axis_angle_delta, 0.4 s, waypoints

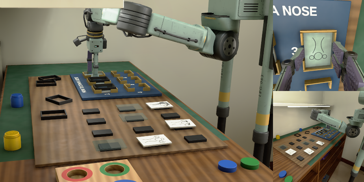R 618 -313 846, 0 -16 -99, 0 -99 16, 55. Base. Camera 898 1251 1209, -28 -92 -27, -96 28 2

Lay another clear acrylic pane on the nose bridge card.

position: 0.0 0.0 0.0; rotation: 0.30 -0.95 0.00 0.5; gripper: 9.0
base: 0.0 0.0 0.0
